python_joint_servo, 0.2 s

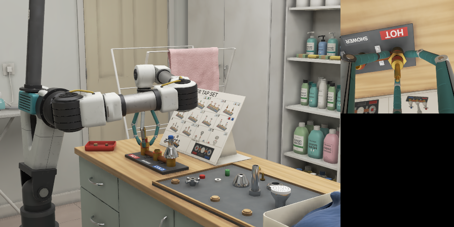R joints 101 21 -85 94 -85 96 -154, 491 34 942, 0 0 -100, 67 74 0, 36, tips 0 -25 199, 21 13 199, -21 12 199. Torso joints 272. Base. Camera -575 -1607 1430, 58 79 -18, 81 -59 -1
arm.servo_j([1.760, 0.374, -1.487, 1.648, -1.483, 1.679, -2.692])
arm.gripper.move(0.036)
arm.move_thumb(0.000, -0.025, 0.199)
arm.move_index(0.021, 0.013, 0.199)
arm.move_middle(-0.021, 0.012, 0.199)
torso.move(0.272)
base.move(0.000, 0.000, 0.000)

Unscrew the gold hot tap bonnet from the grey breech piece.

arm.gripper.move(0.046)
arm.move_thumb(0.000, -0.029, 0.199)
arm.move_index(0.025, 0.015, 0.199)
arm.move_middle(-0.025, 0.015, 0.199)
